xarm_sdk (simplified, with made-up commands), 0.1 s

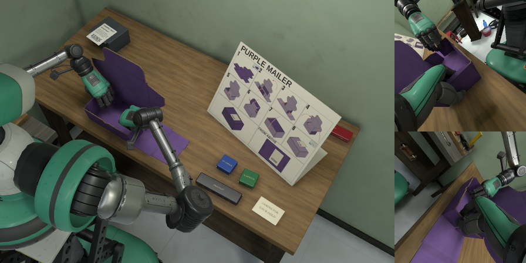R 409 -75 861, 24 -4 -97, 8 100 -2, 0, tips 16 43 122, 17 55 123, 4 53 124, -13 51 121, -28 53 109. L 476 121 825, 0 0 -100, 35 94 0, 10, tips 15 -37 123, 21 -63 125, 4 -61 124, -12 -58 120, -28 -61 109. Base. Camera -241 -602 2103, 50 22 -84, 41 -91 0
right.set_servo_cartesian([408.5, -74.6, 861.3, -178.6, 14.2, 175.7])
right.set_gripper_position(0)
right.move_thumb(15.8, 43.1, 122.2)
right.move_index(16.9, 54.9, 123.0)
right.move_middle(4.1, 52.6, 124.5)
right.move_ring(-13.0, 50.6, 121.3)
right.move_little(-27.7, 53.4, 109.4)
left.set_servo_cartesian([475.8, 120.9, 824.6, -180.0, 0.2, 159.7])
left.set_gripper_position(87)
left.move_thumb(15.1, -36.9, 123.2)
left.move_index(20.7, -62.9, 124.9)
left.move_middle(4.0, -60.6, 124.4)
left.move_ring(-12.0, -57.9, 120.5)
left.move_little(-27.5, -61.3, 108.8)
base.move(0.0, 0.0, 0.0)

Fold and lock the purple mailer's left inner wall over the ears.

right.set_servo_cartesian([413.3, -75.7, 851.5, -177.8, 12.3, 176.9])
right.move_thumb(19.9, 78.4, 100.1)
right.move_index(20.1, 37.5, 114.6)
right.move_middle(4.7, 39.1, 117.7)
right.move_ring(-12.6, 48.2, 120.2)
left.set_servo_cartesian([476.3, 120.1, 823.4, -179.8, 0.1, 159.6])
left.set_gripper_position(0)
left.move_thumb(16.3, -46.3, 119.9)
left.move_index(21.1, -56.2, 122.2)
left.move_middle(4.3, -58.1, 123.7)
left.move_ring(-11.9, -57.1, 120.2)
left.move_little(-27.6, -61.2, 108.8)
base.move(0.1, 0.0, 0.0)
